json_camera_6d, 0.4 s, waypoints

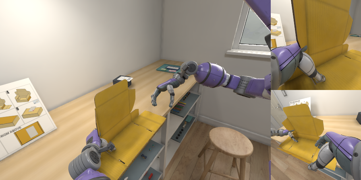R 130 67 688, -18 95 -25, -88 -5 47, 68, tips 15 6 125, 21 88 126, 4 88 126, -13 89 121. L -125 228 637, 38 41 83, 59 59 -56, 81, tips 18 1 124, 21 -96 125, 4 -96 125, -12 -96 122. Base. Camera 516, -4 -89 -45
{"right": {"position": [0.130, 0.067, 0.688], "rotation": [-0.432, -0.302, -0.850, -0.883, -0.048, 0.466], "gripper": 0.068, "thumb": [0.015, 0.006, 0.125], "index": [0.021, 0.088, 0.126], "middle": [0.004, 0.088, 0.126], "ring": [-0.013, 0.089, 0.121]}, "left": {"position": [-0.125, 0.228, 0.637], "rotation": [0.718, -0.696, 0.018, 0.586, 0.590, -0.555], "gripper": 0.081, "thumb": [0.018, 0.001, 0.124], "index": [0.021, -0.096, 0.125], "middle": [0.004, -0.096, 0.125], "ring": [-0.012, -0.096, 0.122]}, "base": [0.000, 0.000, 0.000]}

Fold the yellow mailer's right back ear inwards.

{"right": {"position": [0.063, 0.080, 0.762], "rotation": [-0.506, -0.148, -0.850, -0.831, -0.180, 0.526], "gripper": 0.068, "thumb": [0.015, 0.006, 0.125], "index": [0.021, 0.088, 0.125], "middle": [0.004, 0.088, 0.126], "ring": [-0.013, 0.089, 0.122]}, "left": {"position": [-0.122, 0.244, 0.646], "rotation": [0.734, -0.679, 0.023, 0.578, 0.606, -0.546], "gripper": 0.089, "thumb": [-0.003, 0.009, 0.119], "index": [0.021, -0.096, 0.125], "middle": [0.004, -0.095, 0.125], "ring": [-0.012, -0.096, 0.122]}, "base": [0.000, 0.000, 0.000]}
